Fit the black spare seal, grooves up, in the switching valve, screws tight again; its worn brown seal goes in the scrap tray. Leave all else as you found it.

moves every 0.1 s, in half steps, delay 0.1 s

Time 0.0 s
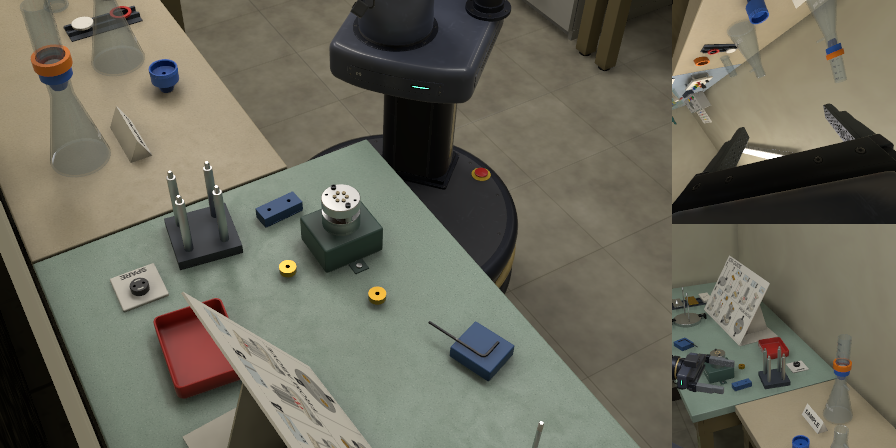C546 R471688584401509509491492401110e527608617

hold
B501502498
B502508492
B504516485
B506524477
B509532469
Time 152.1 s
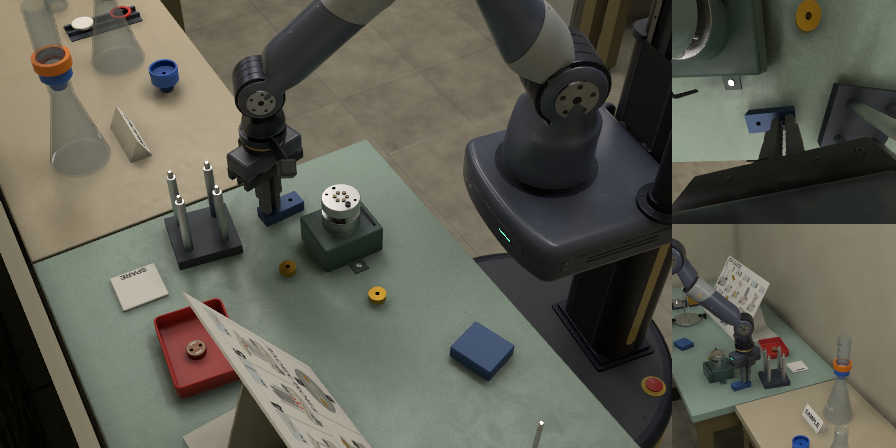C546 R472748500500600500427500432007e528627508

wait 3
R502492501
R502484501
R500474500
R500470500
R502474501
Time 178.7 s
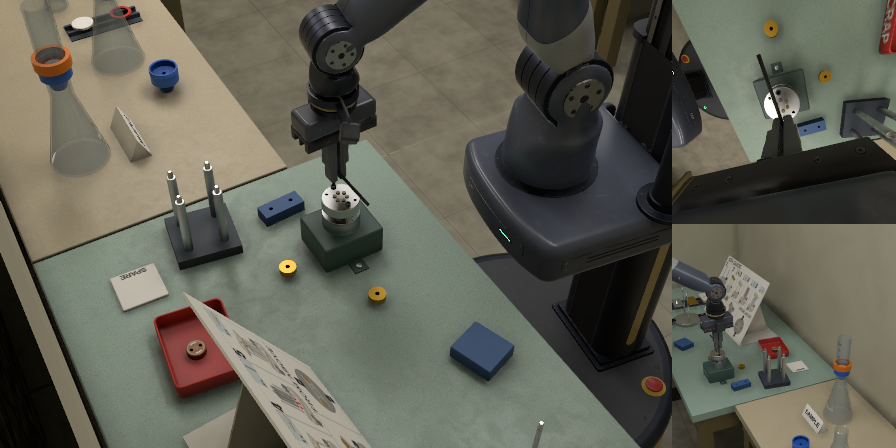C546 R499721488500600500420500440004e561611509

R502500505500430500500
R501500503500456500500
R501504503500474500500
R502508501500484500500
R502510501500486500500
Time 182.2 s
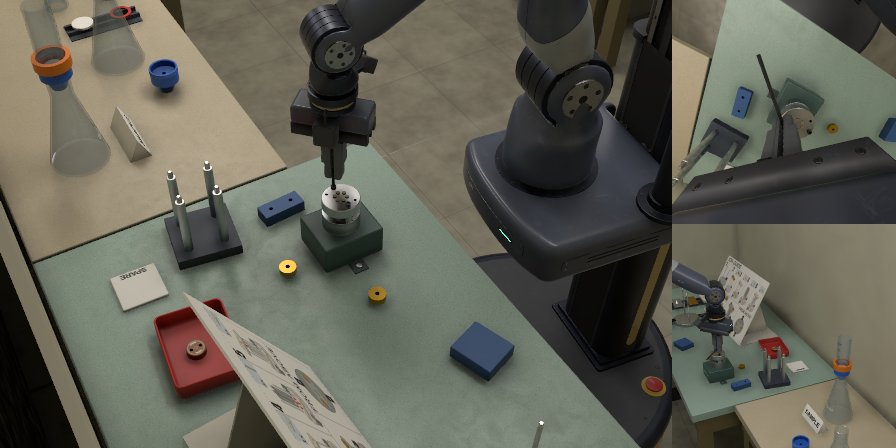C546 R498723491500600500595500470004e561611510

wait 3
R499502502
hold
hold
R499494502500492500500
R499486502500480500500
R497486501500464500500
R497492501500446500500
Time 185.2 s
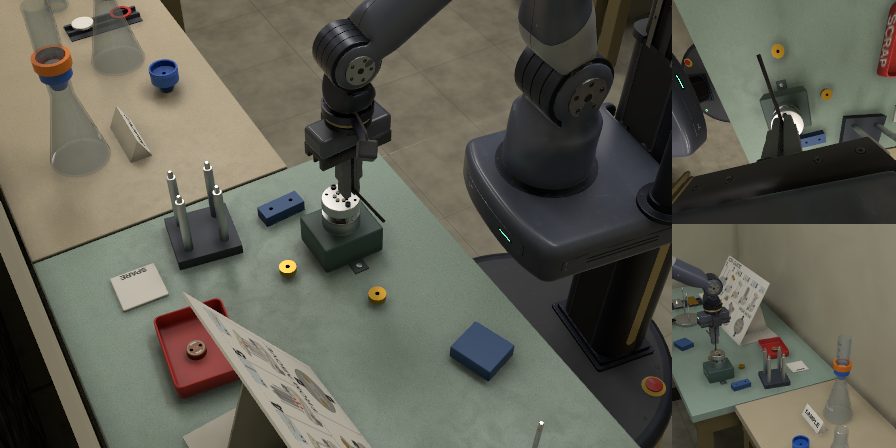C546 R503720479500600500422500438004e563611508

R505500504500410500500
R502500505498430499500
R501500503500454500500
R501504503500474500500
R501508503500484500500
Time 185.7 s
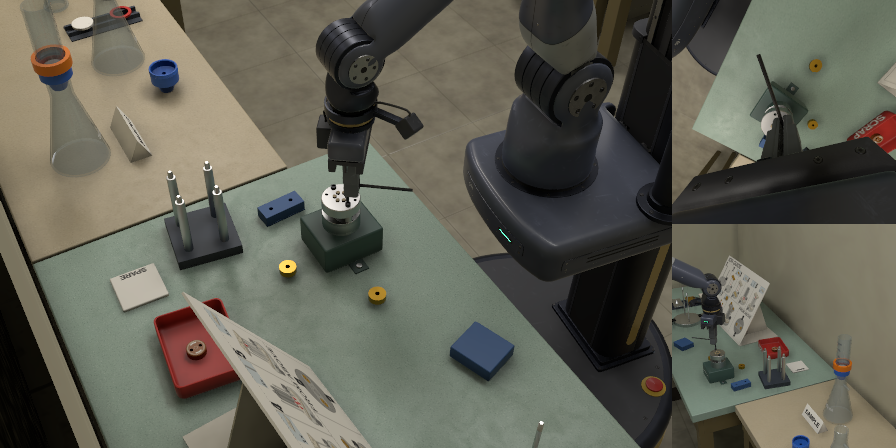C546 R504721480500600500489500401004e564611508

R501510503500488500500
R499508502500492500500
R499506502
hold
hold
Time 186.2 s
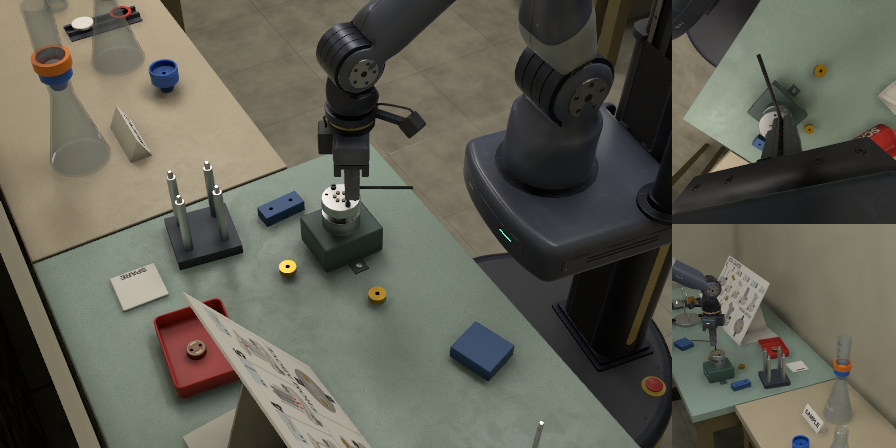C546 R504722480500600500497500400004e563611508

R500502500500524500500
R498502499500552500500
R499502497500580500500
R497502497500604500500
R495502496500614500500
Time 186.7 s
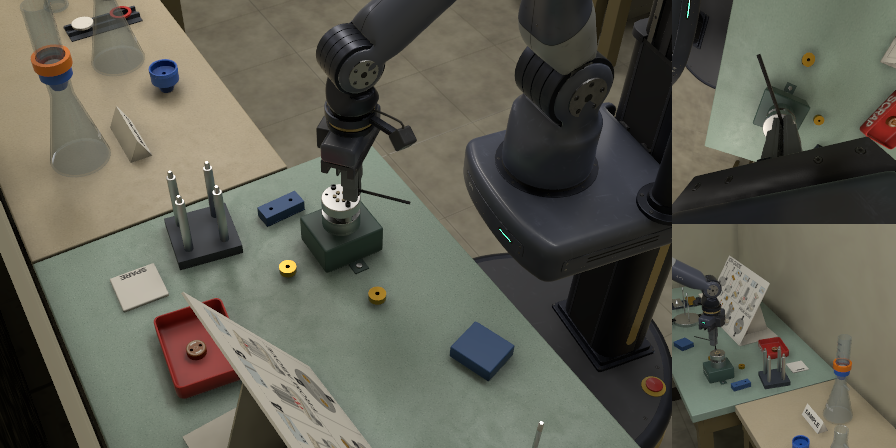C546 R504722479500600500444500417004e563611507

R495502498500612500500
R494502499500614500500
R494502499500614500500
R493502501501614498500
R492502503501614498500
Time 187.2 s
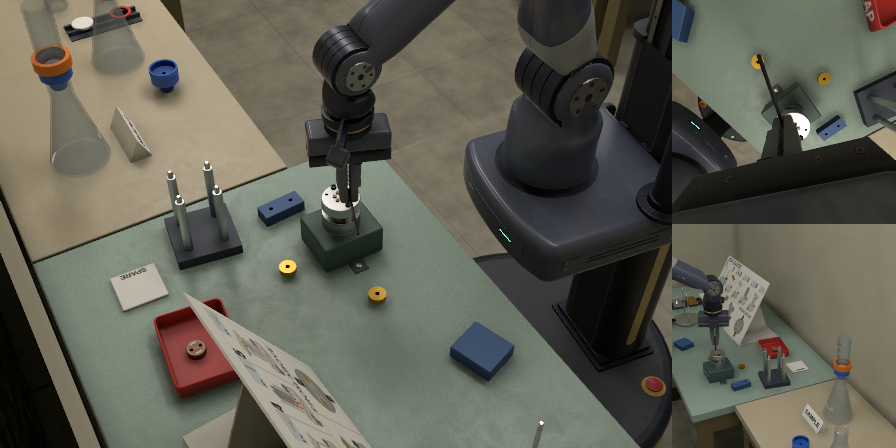C546 R502722478500600500400500508004e562611507

R494502504500616500500
R496502505500614500500
R495502507500612500500
R497502507500614500500
R497502507500614500500
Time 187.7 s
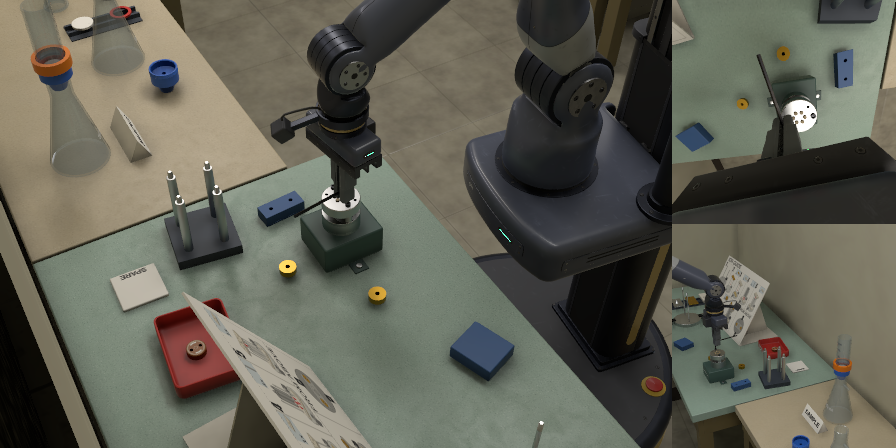C546 R501722479500600500460500592004e561611507

R499502508500612500500
R499502508501614498500
R501502507501614498500
R503502508502614501500
R504502506502616501500
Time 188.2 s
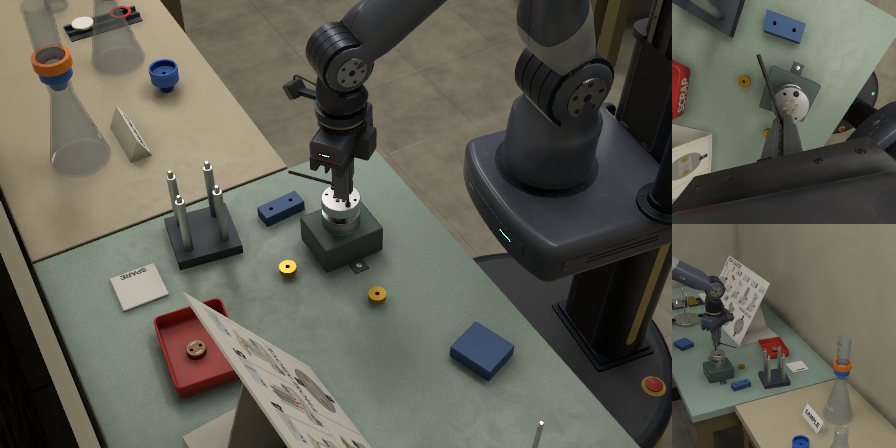C546 R501722481500600500560500580004e561611507

R504502506500614500500
R505502504500612500500
R505502502500612500500
R505502502500614500500
R506502501500614500500
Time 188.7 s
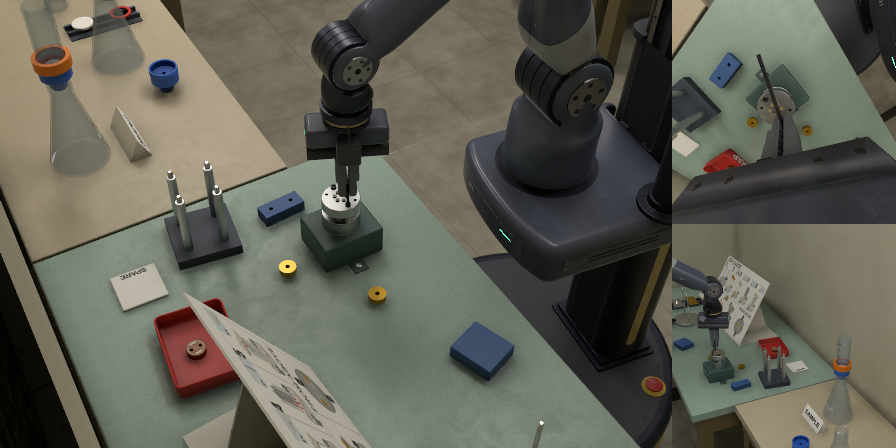C546 R503722482500600500599500486004e563611508

R504502500500610500500
R503500499500590500500
R503500499500566500500
R500494500
R499488502500506500500
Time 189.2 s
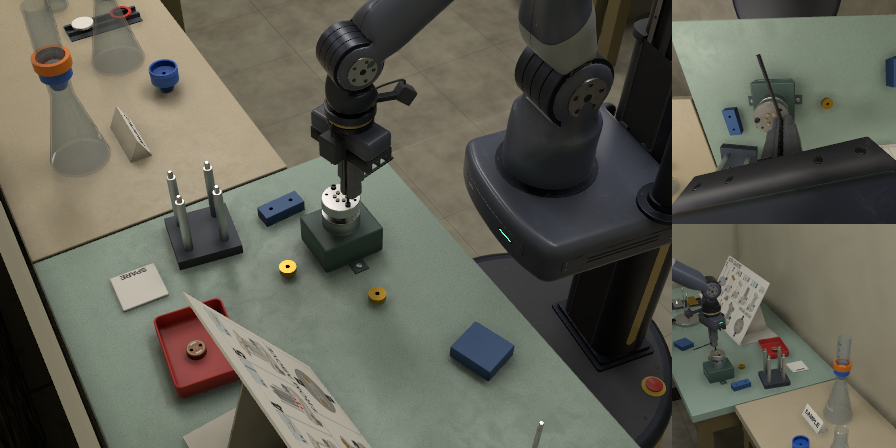C546 R504722481500600500566500425004e563611508

hold
R501496503500498500500
hold
hold
R499498502500476500500
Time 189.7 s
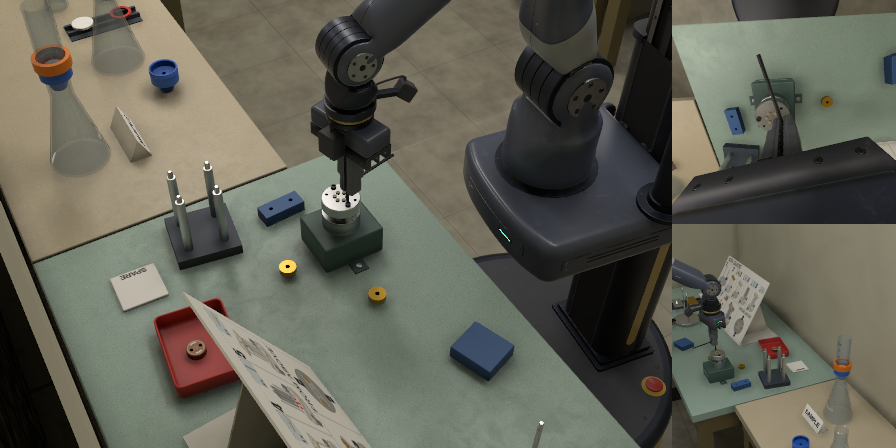C546 R504721481500600500567500426004e564611508

R497498501500448500500
R497498503500420500500
R497500503500400500500
R495500502500390500500
R493500501500388500500
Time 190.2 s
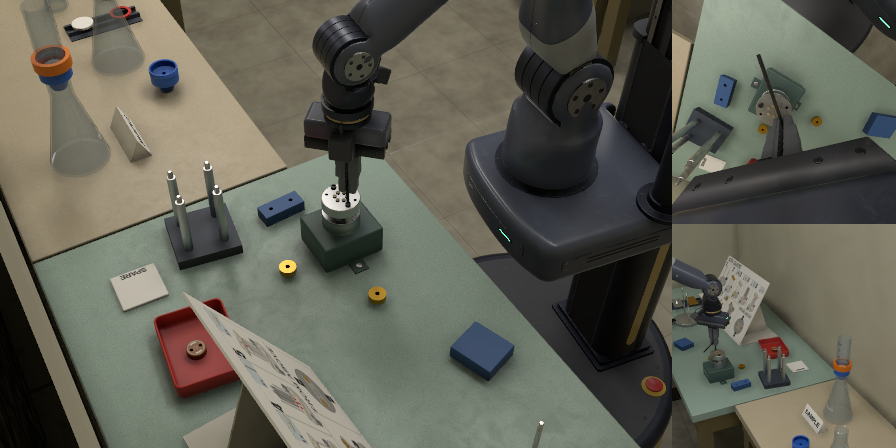C546 R503721482500600500600500494004e563611508

R494498499500386500500
R495498498499388502500
R497500497499388502500
R497500497500386500500
R497500497500386500500
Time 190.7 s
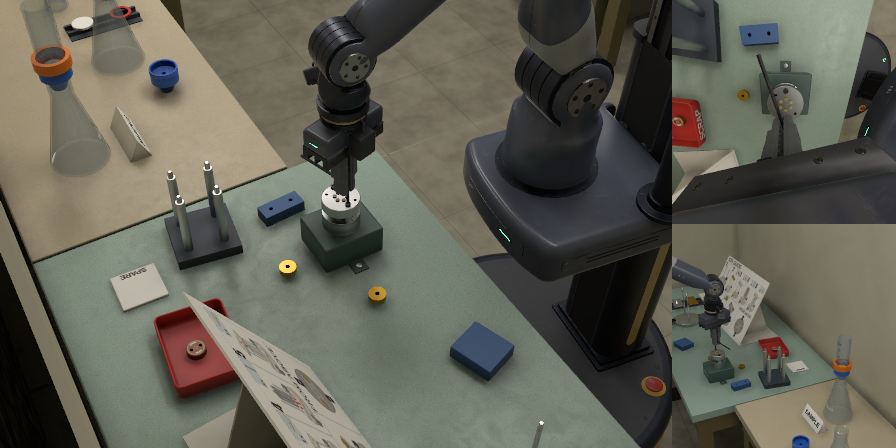C546 R501721481500600500553500585004e562611508

R498500495500386500500
R501500494500386500500
R502498495500388500500
R502498496500386500500
R503498497499386502500
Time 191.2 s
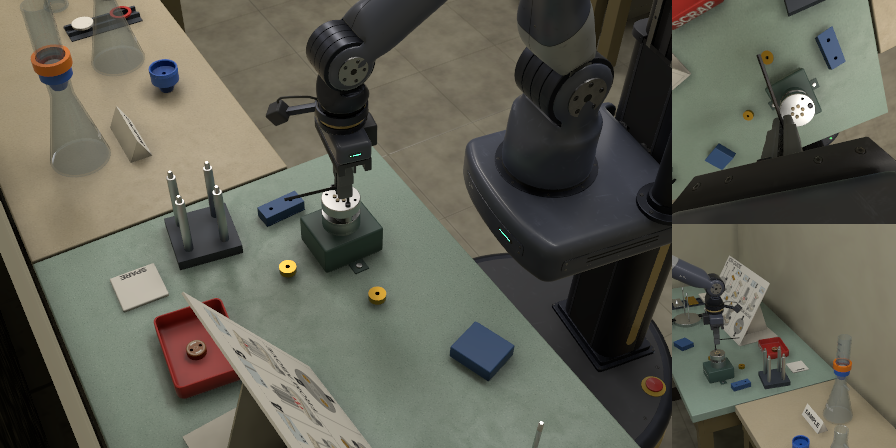C546 R501721479500600500460500592004e562611507

R506500496499388502500
R506500496500386500500
R505500498500384500500
R506500501500388500500
R507498503500390500500
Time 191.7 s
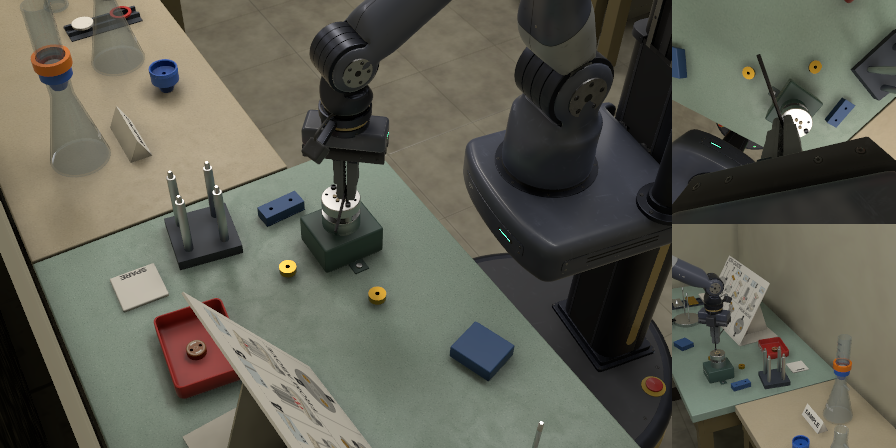C546 R502721478500600500400500509004e562611507

R507498503500388500500
R505500504499386502500
R505500504499390502500
R504498506500408500500
R502498505500432500500
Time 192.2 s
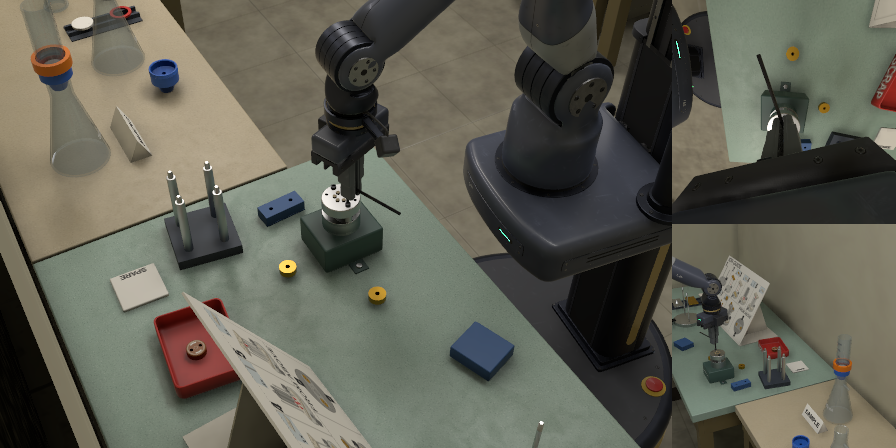C546 R504721479500600500442500419004e564611508

R501502503500456500500
R502506501500474500500
R501508503500482500500
R501510503500488500500
R501508503500492500500
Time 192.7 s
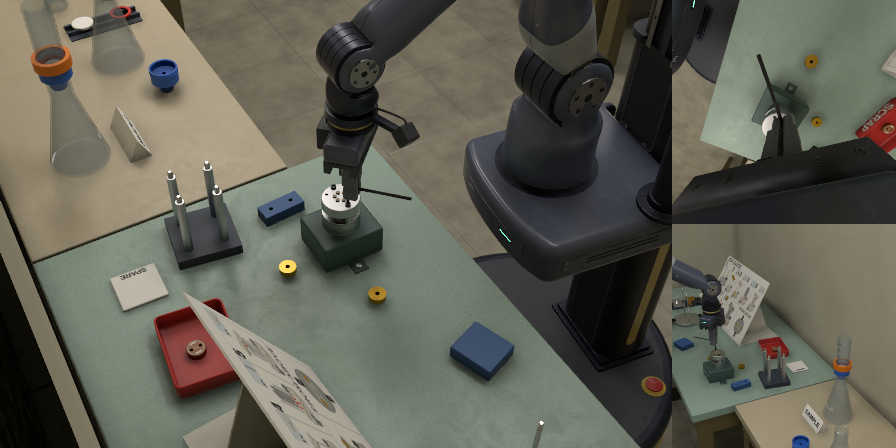C546 R504722480500600500472500404004e563611507

R500504500
hold
hold
R500502500500524500500
R498500499500550500500
R499500497500578500500
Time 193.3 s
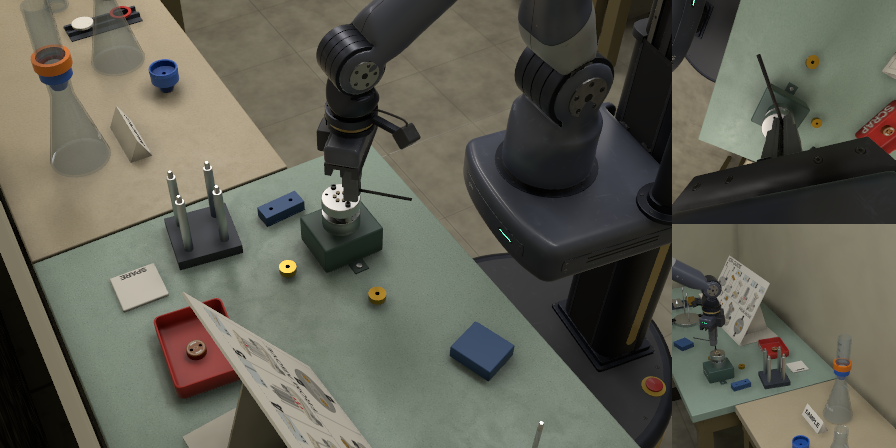C546 R504722479500600500463500407004e563611507

R497500497500598500500
R496500498500604500500
R495500498500610500500
R494500499500608500500
R494500499500608500500
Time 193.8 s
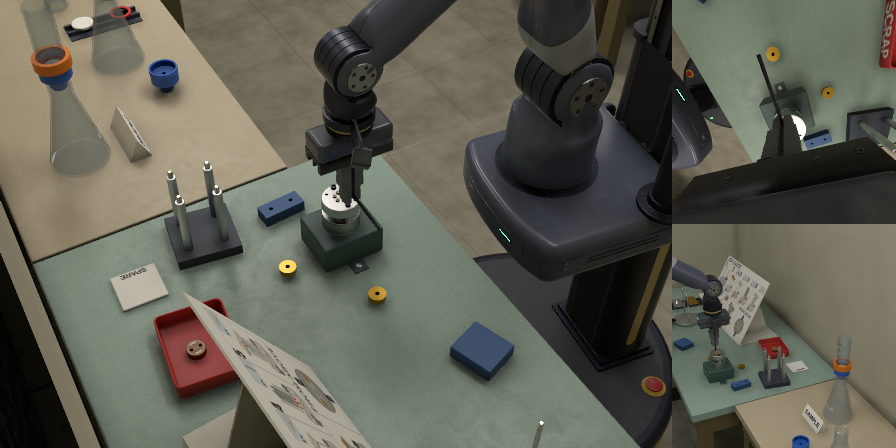C546 R503722478500600500406500465004e562611507

R495500502500610500500
R495500502500608500500
R496500505500606500500
R496500505500606500500
R498500505500610500500
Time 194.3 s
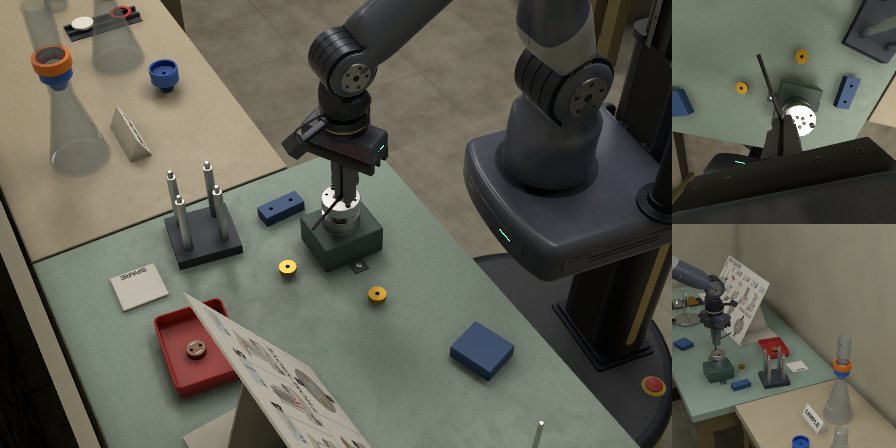C546 R502722479500600500421500561004e561612506

R498500505500608500500
R499500506500606500500
R499500506500608500500
R501500507500608500500
R501500507500606500500
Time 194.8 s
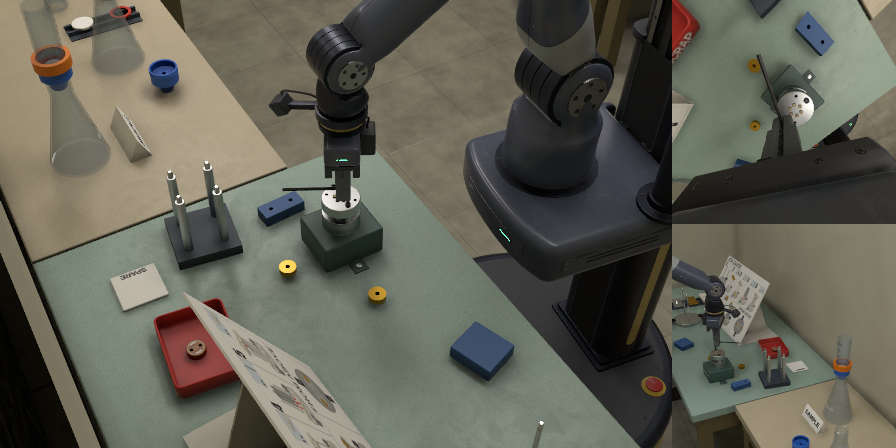C546 R501722480500600500521500598004e561611507

R504500506500610500500
R504500506500606500500
R505500504500606500500
R505500504500608500500
R505500502500608500500
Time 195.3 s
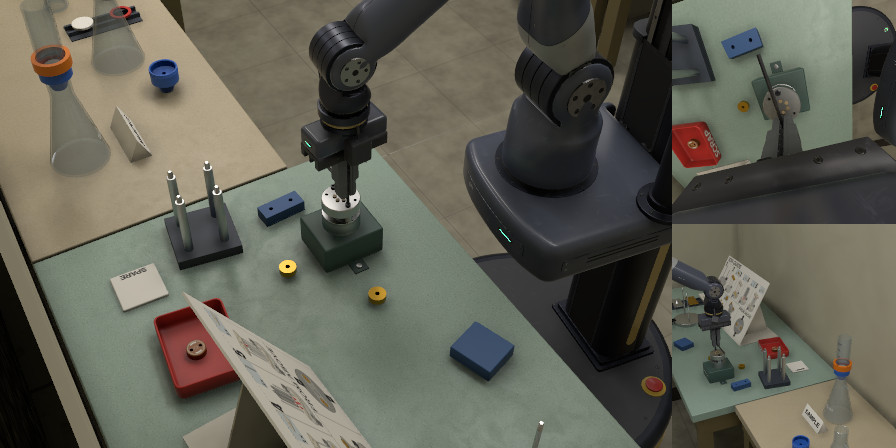C546 R502723481500600500594500533004e562611508

R506500501500608500500
R506500501500606500500
R505500498500604500500
R504500500500584500500
R503500499500560500500
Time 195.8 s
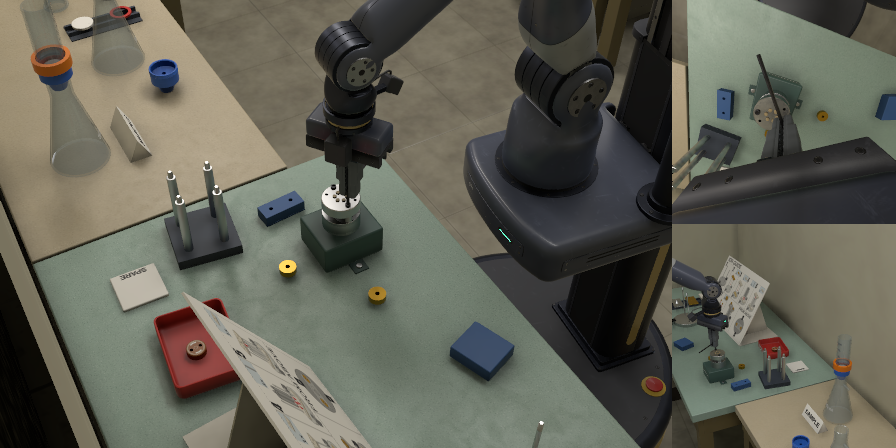C546 R504723481500600500584500445004e563611508

R500500500500532500500
R500500500
R500500500500502500500
hold
hold
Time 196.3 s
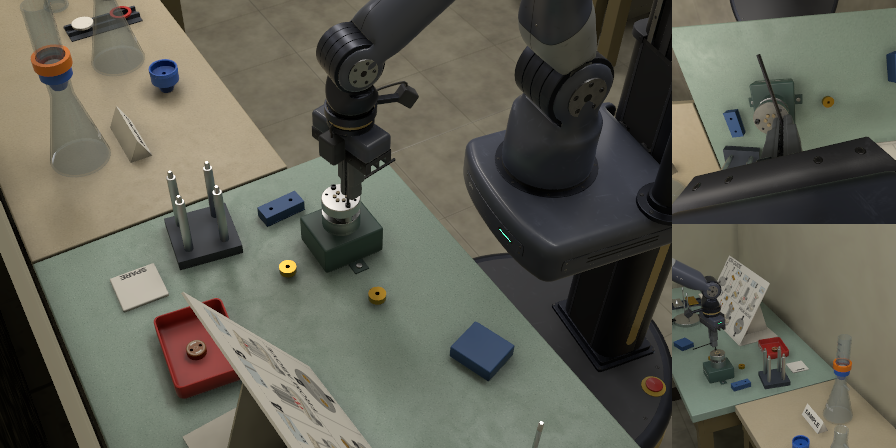C546 R504723481500600500565501424004e563611508

R499494502498490499500
R499490502498478499500
R498490504500464500500
R498494504502448501500
R497498503500422500500
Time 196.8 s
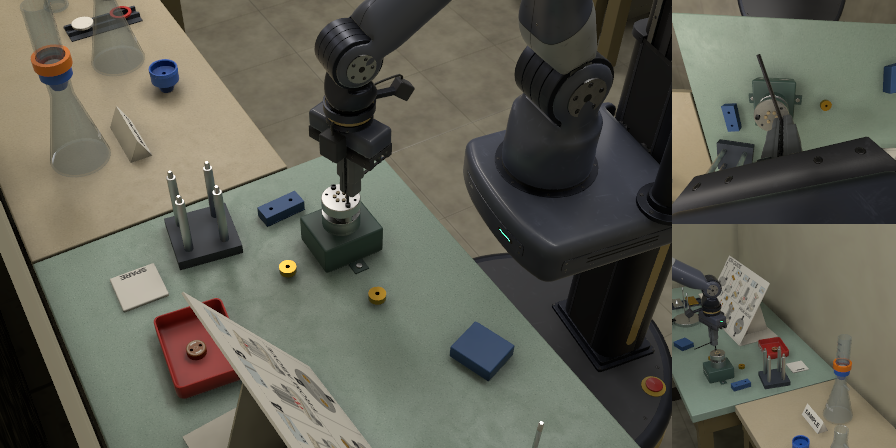C546 R503721481500600500579500439004e564611508

R495500502500400500500
R495500502500392500500
R496498500500388500500
R496498500500390500500
R495500498500388500500
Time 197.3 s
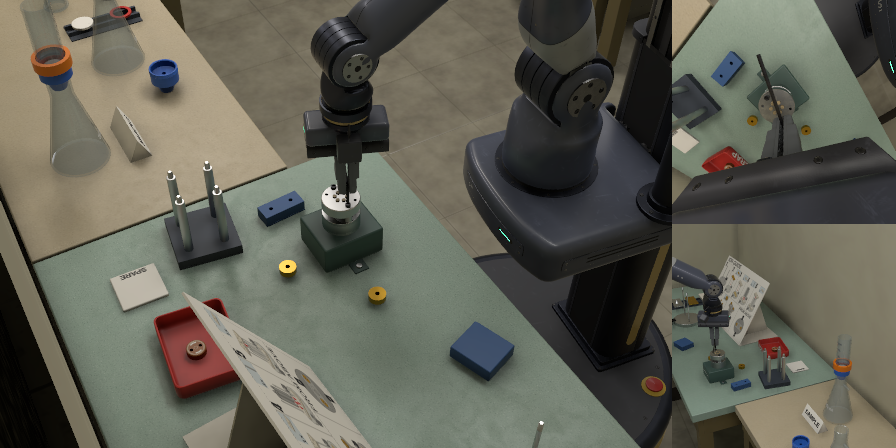C546 R502721481500600500598500520004e563611508

R495500498500388500500
R497500497500388500500
R498500495498388499500
R500500496498388499500
R500498496500388500500
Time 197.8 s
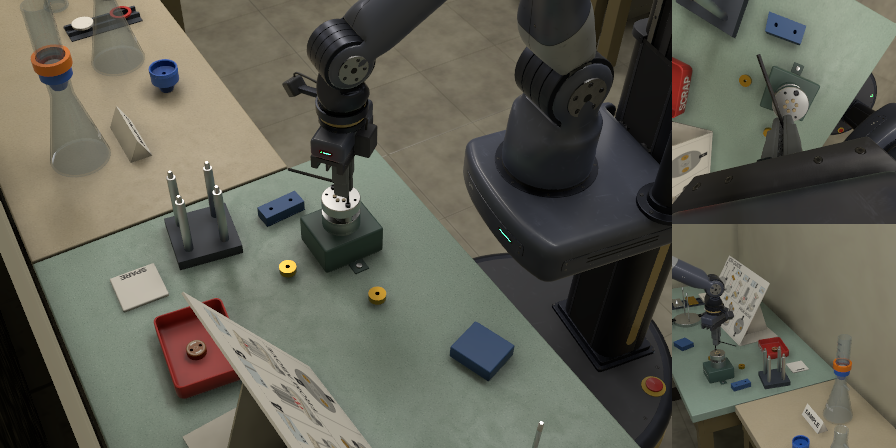C546 R501721480500600500519500598004e562611507

R502498496499390502500
R502500495499388502500
R504500495500390500500
R505500498500388500500
R505498498500386500500
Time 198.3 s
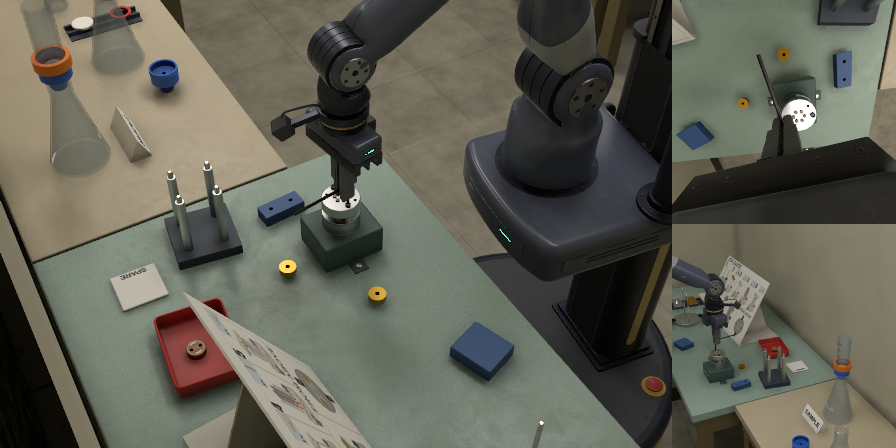C546 R501721479500600500432500573004e562611507

R507498499499390502500
R506500501499390502500
R505500502500390500500
R505498502500390500500
R505498502500388500500
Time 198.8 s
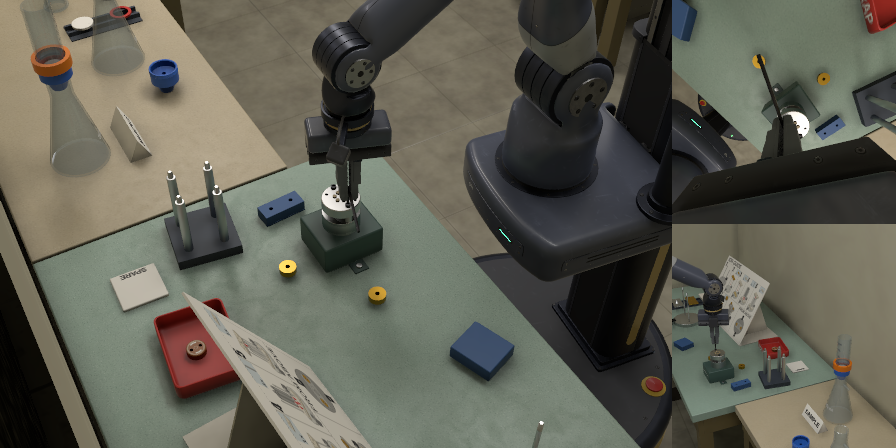C546 R503721478500600500403500476004e563611507

R505500504499392502500
R504500506499410502500
R502498505500430500500
R503502503500456500500
R501506503500474500500
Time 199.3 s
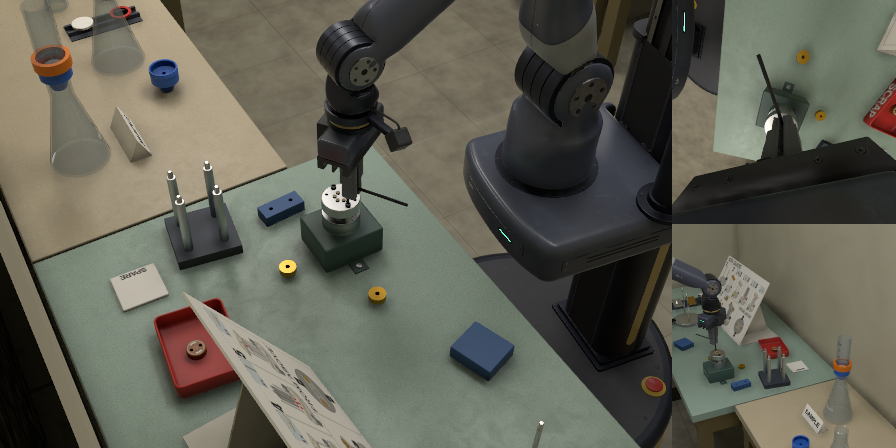C546 R504721479500600500458500409004e564611508

R501508503500482500500
R499510502500488500500
R499506502500494500500
hold
hold
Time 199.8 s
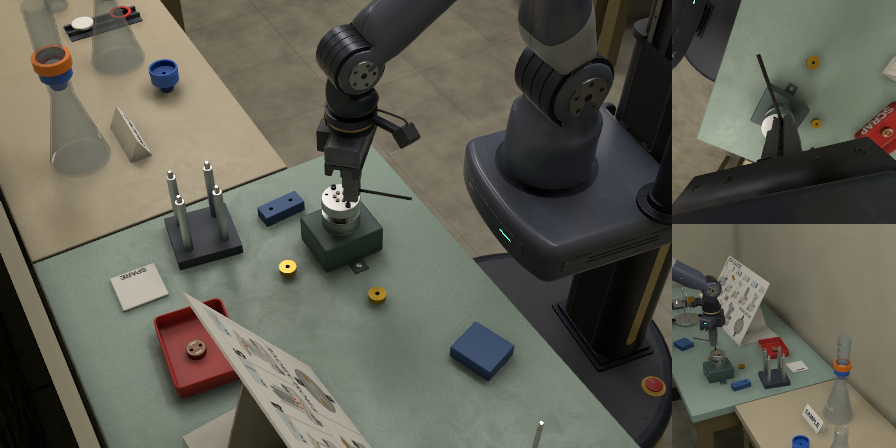C546 R504723480500600500474500404004e563611507

R500502500500522500500
R499502497500548500500
R499502497500576500500
R497502497500598500500
R495502496500608500500
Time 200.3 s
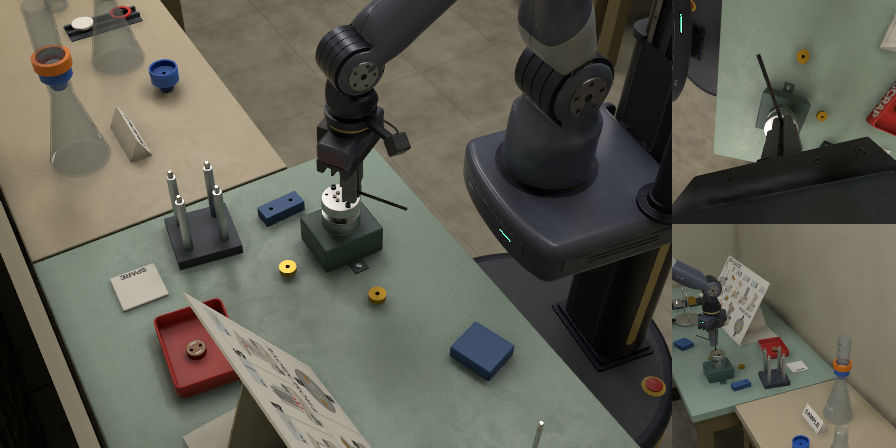C546 R504723479500600500437500423004e563611507

R495502498500612500500
R494502499500608500500
R494502499500610500500
R495502502500610500500
R495502502500610500500
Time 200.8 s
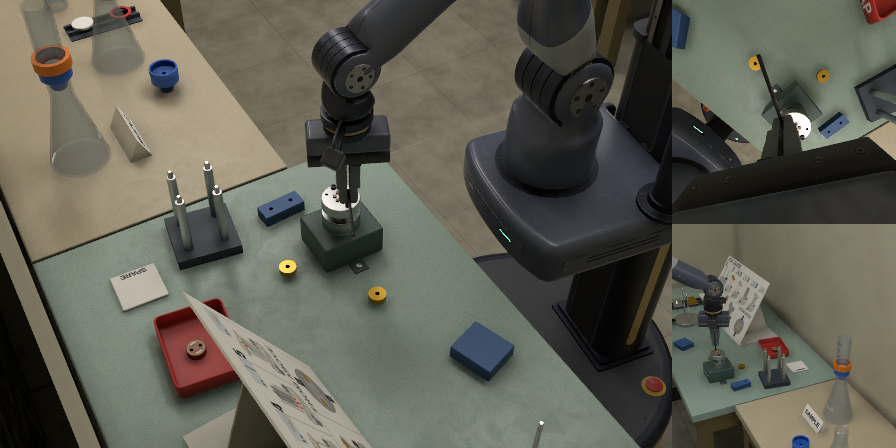C546 R503723478500600500400500504004e561611506

R494502504500612500500
R496502505500610500500
R498502505500608500500
R497502507500608500500
R499502508500610500500
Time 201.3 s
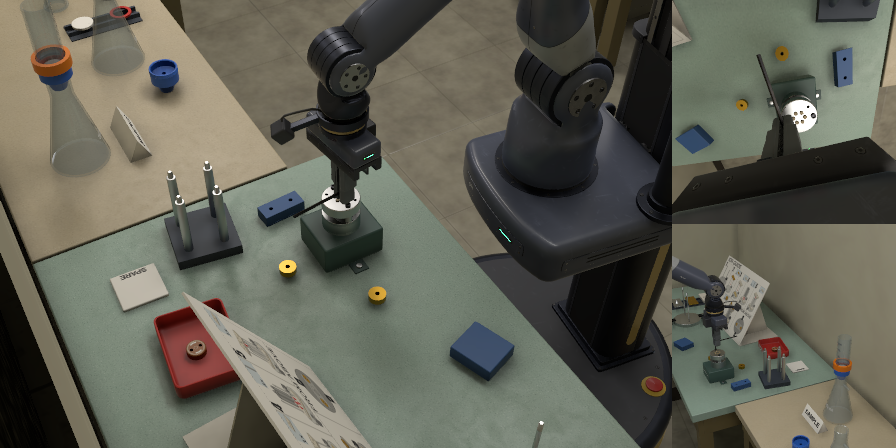C546 R501723479500600500460500592004e560612506

R499502506500608500500
R501502507500610500500
R501500507500612500500
R504500506500610500500
R504500506500608500500
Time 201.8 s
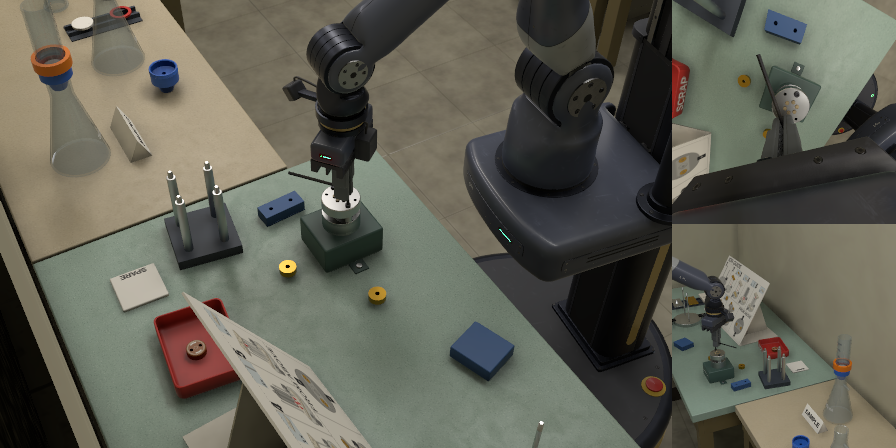C546 R501723481500600500550500587004e561611507

R505502504500606500500
R505502502500606500500
R505500502500606500500
R506500501500606500500
R506500501500608500500
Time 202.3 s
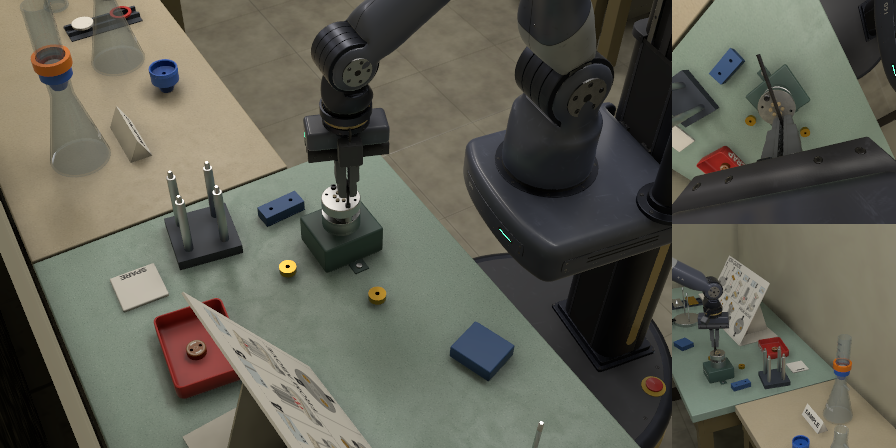C546 R503723482500600500600500504004e562611508

R505502498500604500500
R504500500500588500500
R503500499500562500500
R500494500
R500488500500504500500
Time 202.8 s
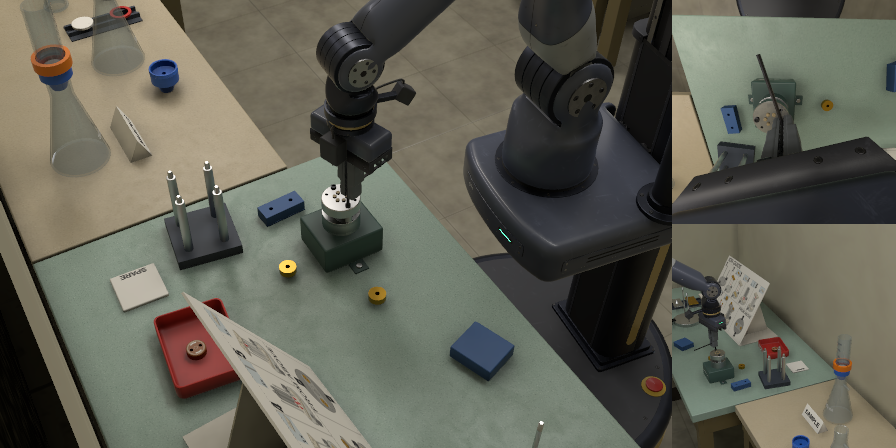C546 R504723481500600500569500427004e563611508

R499490502500496500500
hold
hold
hold
R499498502500478500500
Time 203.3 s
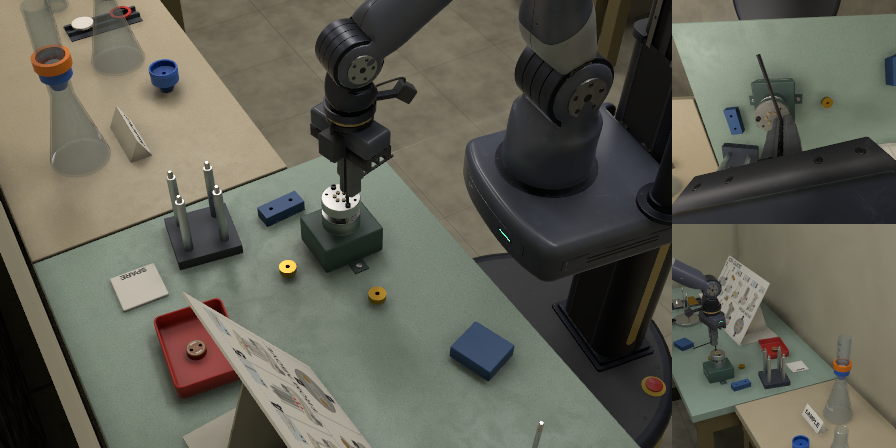C546 R504721481500600500568500427004e564611508

R499496502500452500500
R498498504500424500500
R497498503500402500500
R495500502500394500500
R495500502500394500500
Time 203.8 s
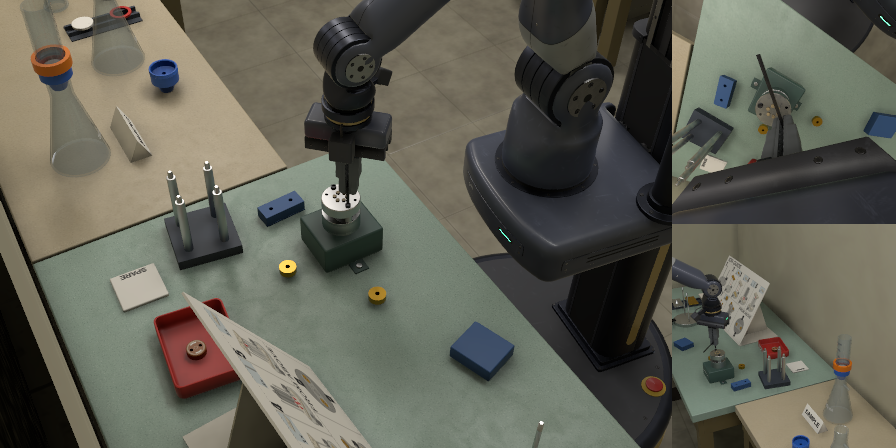C546 R503721481500600500600500493004e563611508

R494500499500394500500
R495498498500392500500
R496498498500392500500
R497500497500392500500
R497500497500394500500
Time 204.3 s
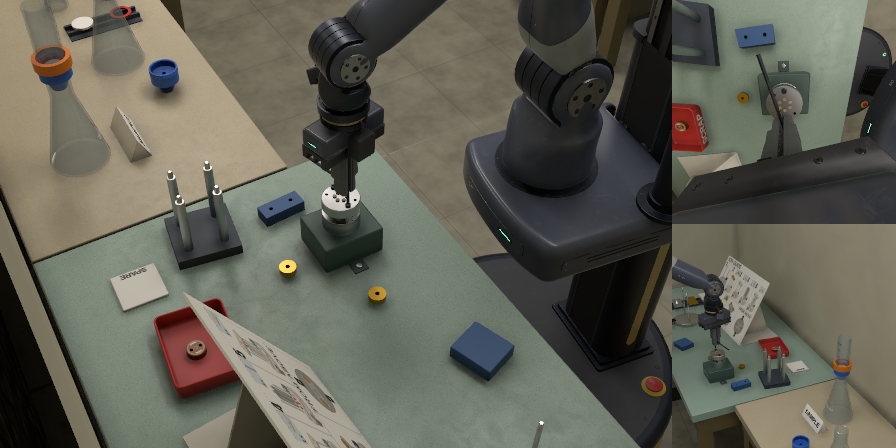C546 R501721481500600500567500574004e562611508

R498500495500390500500
R500500496500392500500
R500500496500392500500
R502498496500394500500
R504498495500392500500
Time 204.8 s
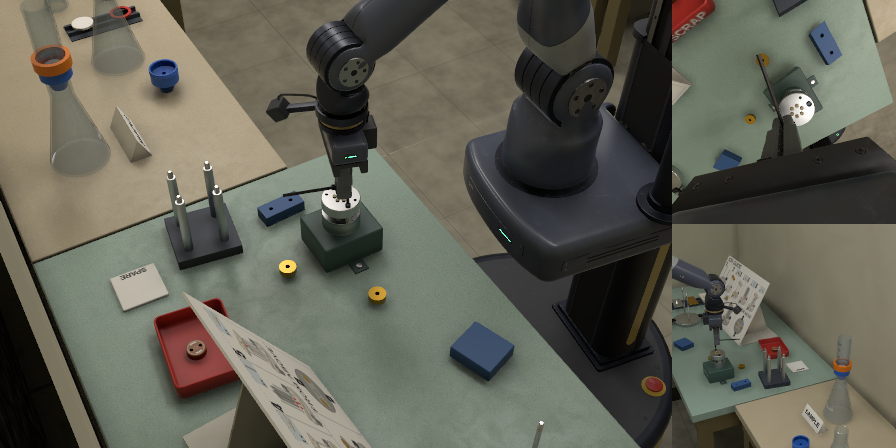C546 R501721479500600500462500592004e562611507

R504498495500390500500
R505500498500392500500
R505500498500394500500
R505500498500398500500
R504500500500412500500
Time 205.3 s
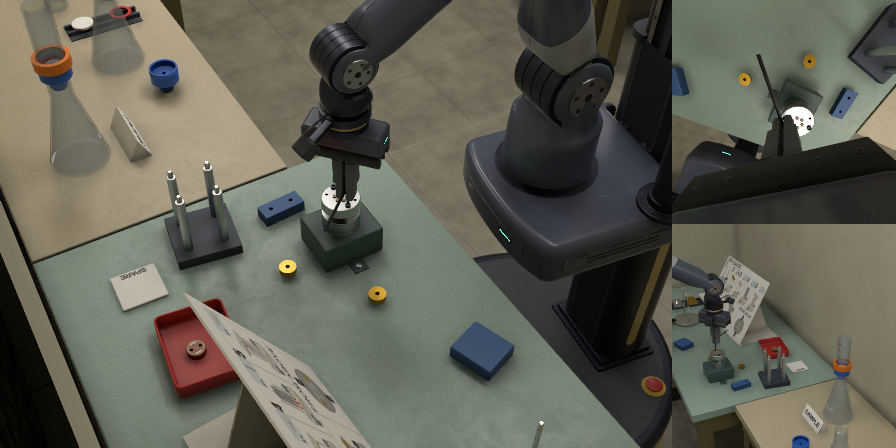C546 R502721478500600501403500525004e562611507

R504500502498434499500
R503502503498458499500
R503504503500476500500
R502508501500484500500
R502510501500486500500
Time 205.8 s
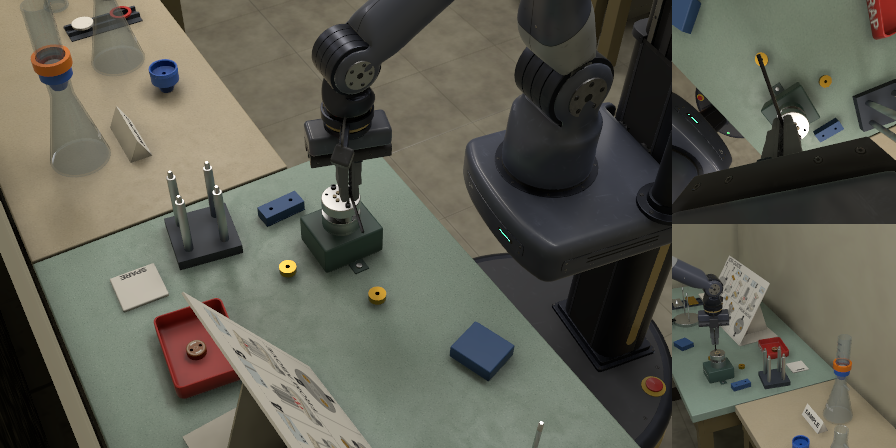C546 R503722478500600500402500478004e562611507

hold
R500502500500498500500
hold
hold
R499502502499522502500
R497500501499546502500
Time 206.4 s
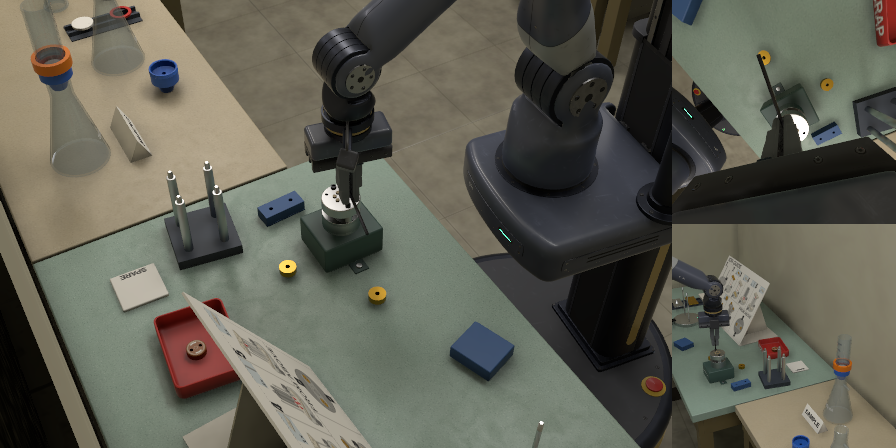C546 R503723478500600500403500475004e562611507

R496500500500572500500
R495500502501590498500
R495500502500600500500
R496500505500600500500
R496500505500600500500
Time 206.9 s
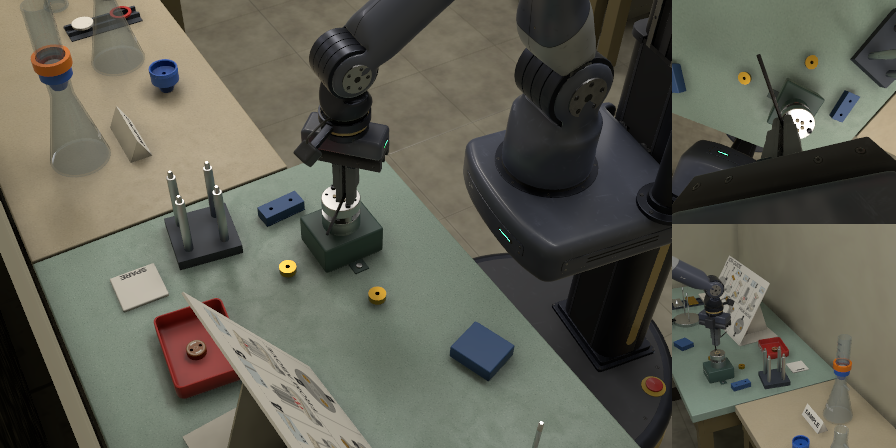C546 R502723478500600500413500550004e561612506

R498500505500600500500
R498500505500592500500
R498500505500582500500
R500500504500568500500
R500500504500552500500
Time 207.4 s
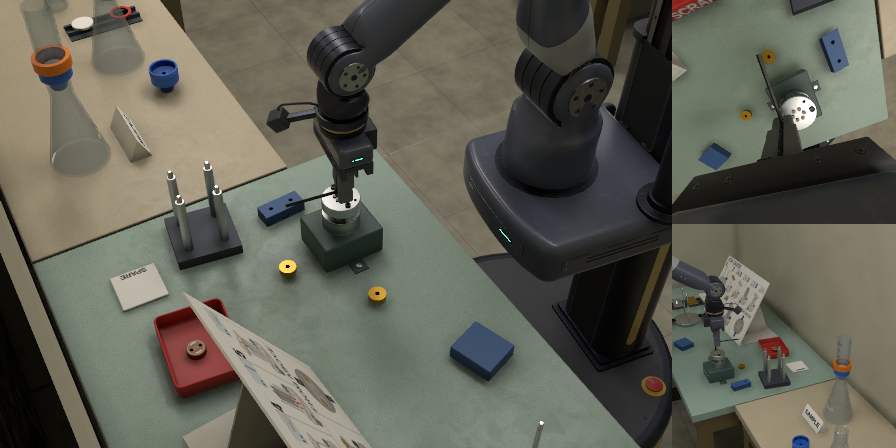C546 R501723480500600500480500598004e561612507

R500500504500546500500
R500500504498546499500
R501500503498536499500
R501500503500526500500
R501500503500514500500
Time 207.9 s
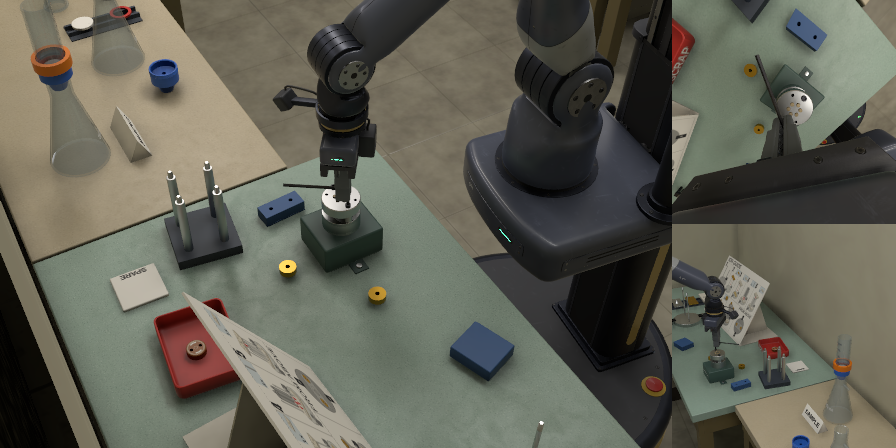C546 R501723480500600500518500598004e561611507

hold
hold
R501500503501522498500
R501500503501542498500
R501500503500550500500
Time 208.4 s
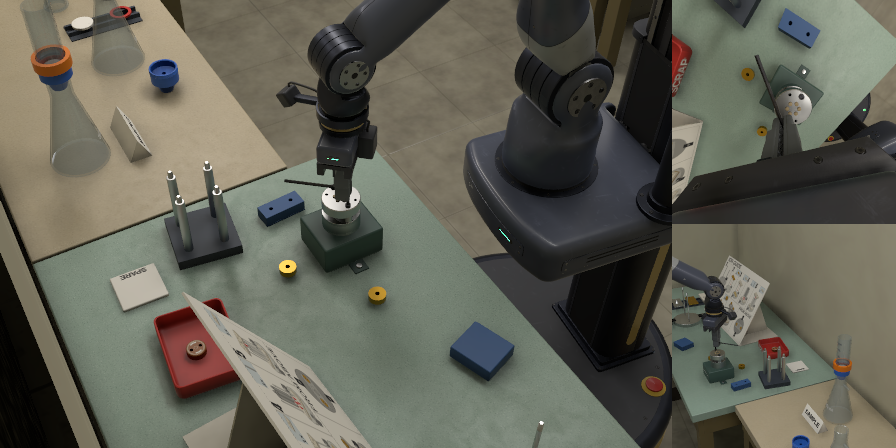C546 R501723480500600500532500595004e561611507

R501500503498550499500
R501500503498550499500
R501500503500550500500
R501500503500550500500
R501500503498546499500
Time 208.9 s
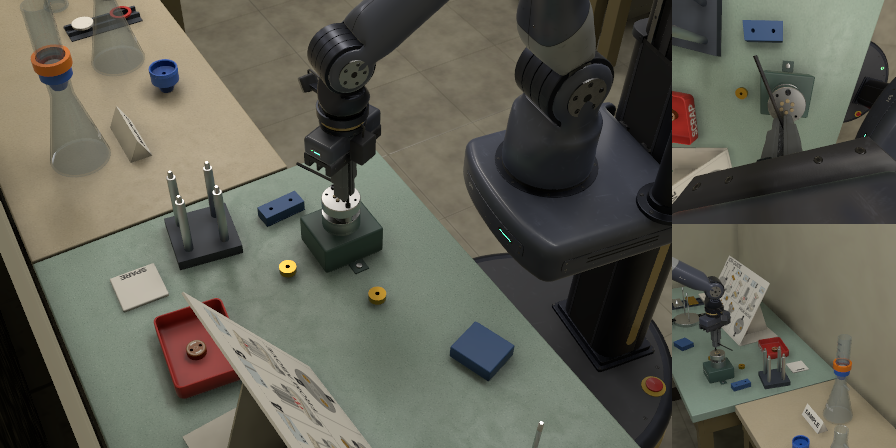C546 R501723481500600501571499570004e561611507

R501500503497538501500
R502500501499530502500
R502500501500518500500
hold
hold
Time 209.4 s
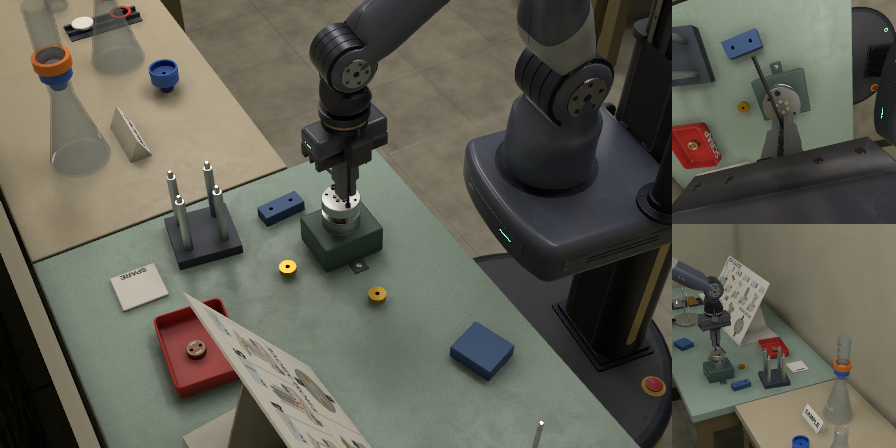C546 R502723481500600501586500550004e561611507

R500500500498488499500
R498500499498476499500
R498494499499474502500
R498488499499474502500
R497488501500464500500
